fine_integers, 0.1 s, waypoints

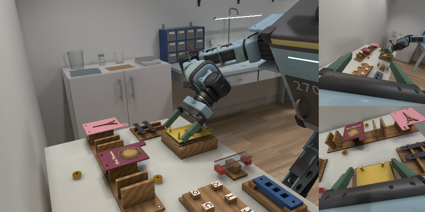R 529 -193 67, 79 1 -62, 1 -100 0, 110. L 433 292 285, 47 -87 -13, -88 -45 -17, 110. Base. Camera 890 516 451, -37 -86 -35, -91 42 -6
52857,-19334,6688,-28224,-117,-13708,10971,43274,29214,28542,16348,-11725,15821,11000,0,0,0

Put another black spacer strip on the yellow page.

52427,-20255,9174,-28268,-173,-13677,10971,43269,29218,28542,16348,-11725,15821,11000,9,26,0
